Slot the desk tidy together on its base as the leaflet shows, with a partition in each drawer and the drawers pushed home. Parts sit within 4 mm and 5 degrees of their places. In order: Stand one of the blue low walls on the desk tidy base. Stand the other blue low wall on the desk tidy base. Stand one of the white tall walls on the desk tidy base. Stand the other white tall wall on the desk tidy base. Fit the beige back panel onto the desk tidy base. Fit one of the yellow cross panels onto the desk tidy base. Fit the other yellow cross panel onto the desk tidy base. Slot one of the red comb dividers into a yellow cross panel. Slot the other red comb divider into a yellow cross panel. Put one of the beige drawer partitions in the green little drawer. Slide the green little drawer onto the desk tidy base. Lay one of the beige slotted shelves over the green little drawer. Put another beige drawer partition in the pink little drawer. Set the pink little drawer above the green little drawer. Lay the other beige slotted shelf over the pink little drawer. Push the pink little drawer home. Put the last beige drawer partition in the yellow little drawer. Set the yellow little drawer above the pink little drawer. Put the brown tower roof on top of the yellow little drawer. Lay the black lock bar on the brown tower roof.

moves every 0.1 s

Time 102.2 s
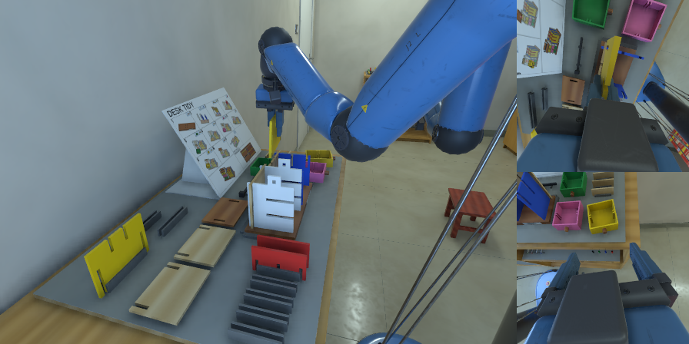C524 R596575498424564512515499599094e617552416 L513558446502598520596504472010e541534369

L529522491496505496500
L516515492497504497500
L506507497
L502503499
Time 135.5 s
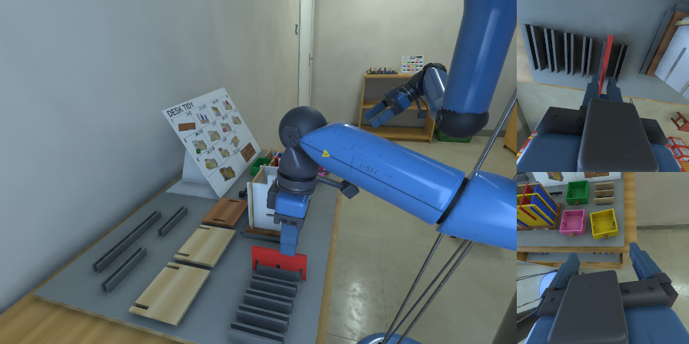C524 R596565498425564512515499599094e617542416 L510588362492600503532500595018e576541310

L500508500
L499516500
L500517500
L500515500
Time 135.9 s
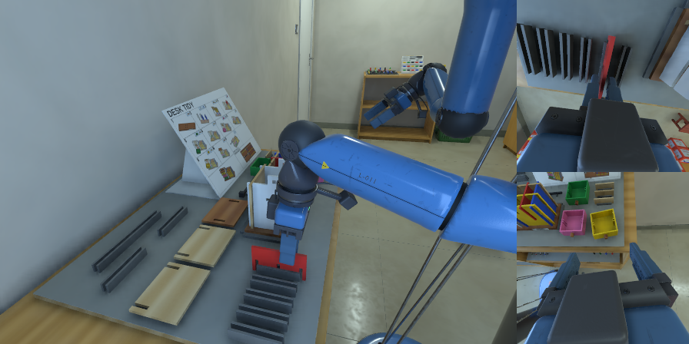C524 R596565498425564512515499599094e617542416 L510594362492600503532500595018e576541310

L500509499
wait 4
L500500500500500500482
hold
hold
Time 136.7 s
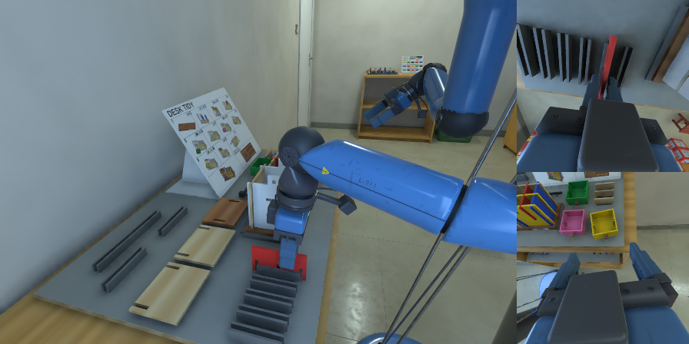C524 R596565498424564512515499599094e617542416 L510596362492600503532500595018e577541310

hold
hold
hold
L500497500
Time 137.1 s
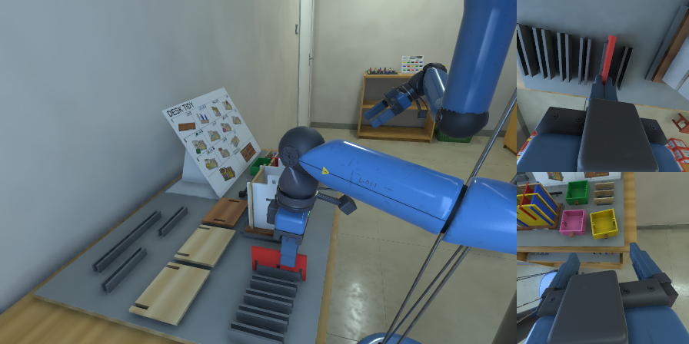C524 R596565498424564512515499599094e617542416 L510596362492600503533500595005e577541310

L500485500
L500471501
L502460506503500501500
L504452513505500503500
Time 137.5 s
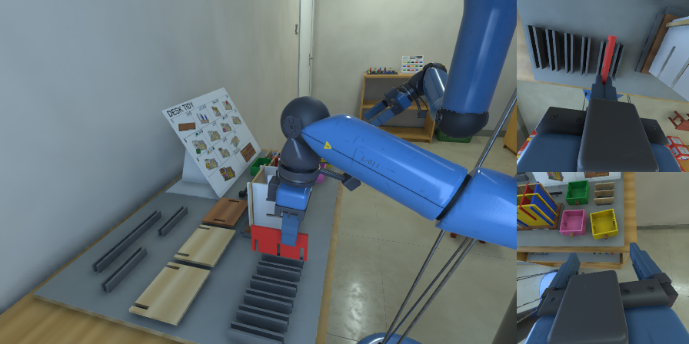C524 R596565498425564512515499599094e617542416 L510584363491599505532498595005e576541310

L506451520507500504500
L507453527509500504500
L507457534510500505500
L508462539511500506500
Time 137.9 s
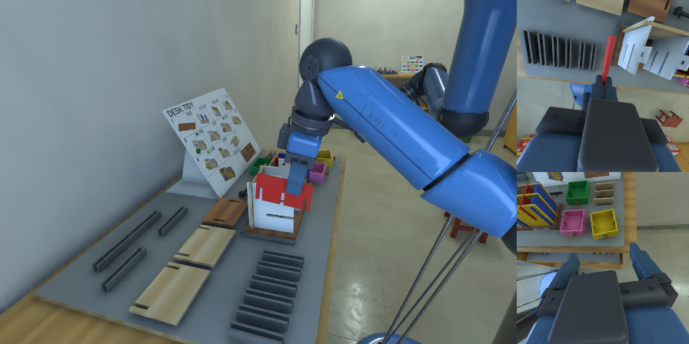C524 R596565498424564512515499599094e617542416 L514561376483597519533487594005e572541312

L509467544510500505500
L508472548509501505500
L508480551508501505500
L508488553506501504500
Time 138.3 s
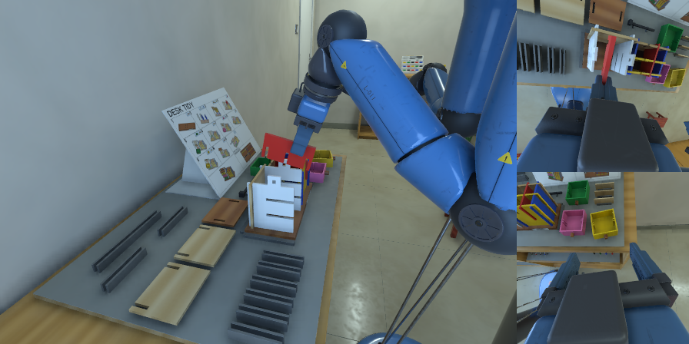C524 R596565498425564512515499599094e617542416 L519550398476592531535478591005e564542320

L506495554
L505501554500501500500
L504509552496501499500
L503515549493501497500
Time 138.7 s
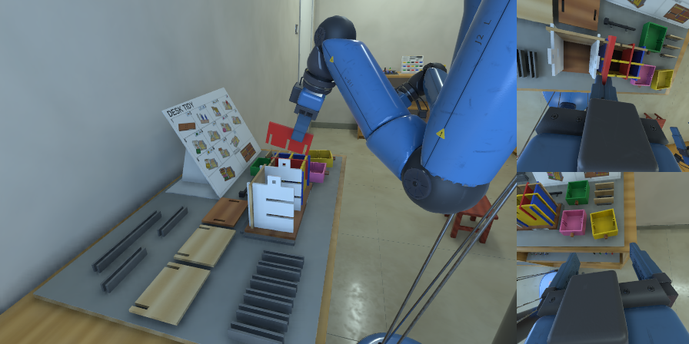C524 R596565498425564512516499599094e617542416 L522552421476593528536481591005e558540337

L501521544489500493500
L500525538485499490500
L498524526486498490500
L498519514489498492500
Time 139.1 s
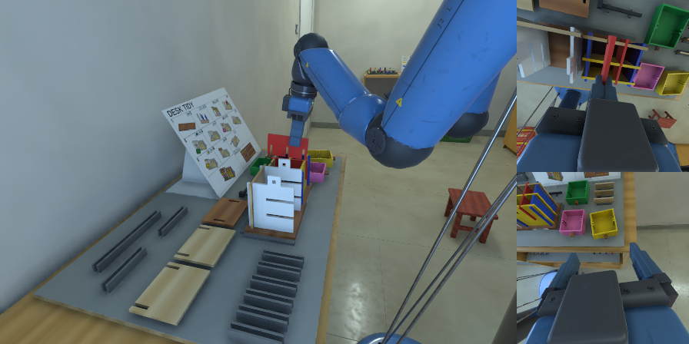C524 R596565498425564512516499599094e617542416 L523563436488599508533496594005e552533358

L498512505493499495500
L499505500
L500502499499500499500
L500502499
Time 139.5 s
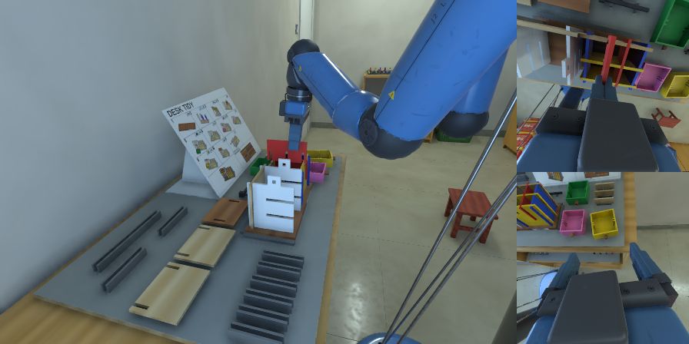C524 R596565498424564512515499599094e617542416 L522565436492600503532500595005e551530362

L500501500
hold
hold
L500500500
hold
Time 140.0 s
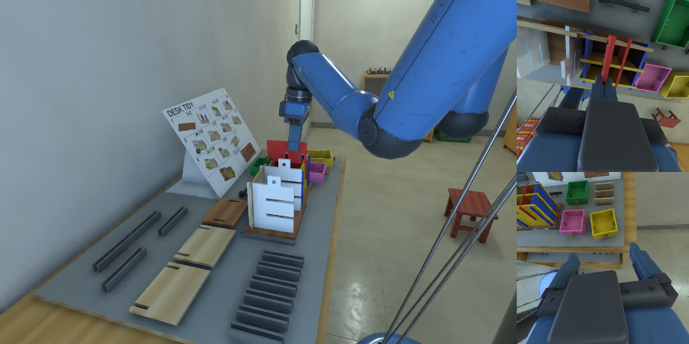C524 R596565498424564512515499599094e617542416 L522565437492600503532500595005e551530362

hold
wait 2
L500502500
L500504500
L500505500
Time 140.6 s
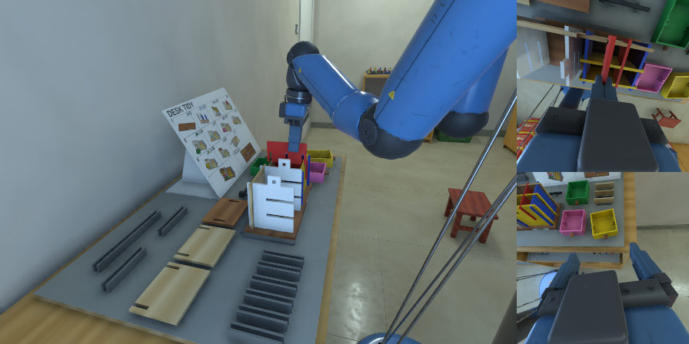C524 R596565498425564512515499599094e617542416 L522566437492600503532500595005e551530362

L500506500
hold
L500501499
hold
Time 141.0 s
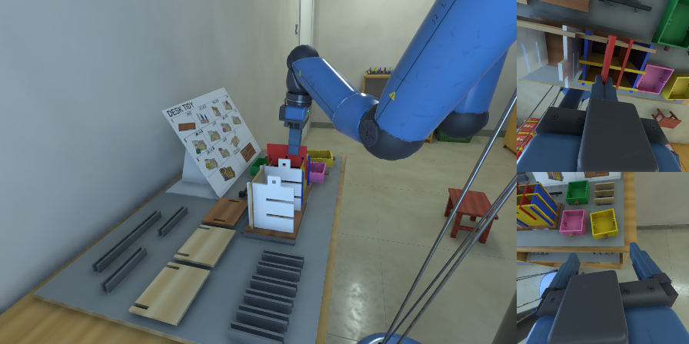C524 R596565498424564512515499599094e617542416 L522568437492600503532500595005e551531362

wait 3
L500499500
hold
L500499500
hold
hold
L500506500
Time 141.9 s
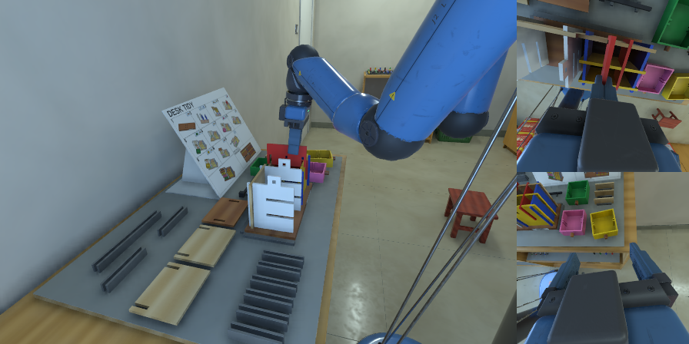C524 R596565498424564512515499599094e617542416 L522568437492600503532500595005e551531362

L501512500
L501513500
L501512500
L500509500
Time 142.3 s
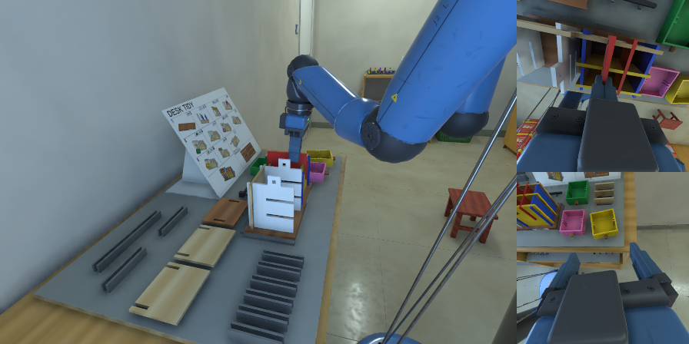C524 R596565498425564512515499599094e617542416 L523574437492600503532500595005e551531360

L500505500
L499502500
hold
L498501500
